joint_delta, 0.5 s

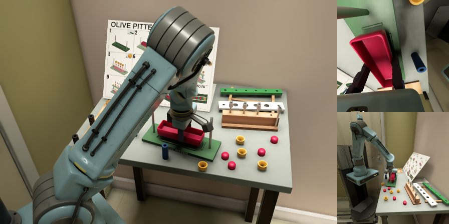R joints 22 39 44 121 -56 44 -72, 477 85 54, 0 0 -100, -91 -41 0, 49. Torso joints 523. Base. Camera -27 -457 736, 50 60 -62, 75 -66 -3

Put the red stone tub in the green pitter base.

R496505492502494491508498 B500500500
